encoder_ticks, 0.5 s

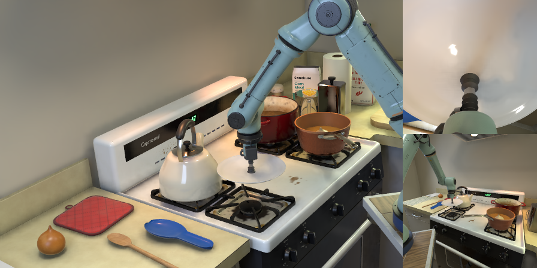R joints 35 30 5 115 -4 35 -112, 645 -372 118, 0 0 -100, -100 9 0, 0. Camera 914 1137 862, -8 -92 -37, -99 12 -8
2448,2393,2104,3352,2002,2450,768,0

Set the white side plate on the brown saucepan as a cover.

2453,2384,2106,3348,2003,2463,765,0
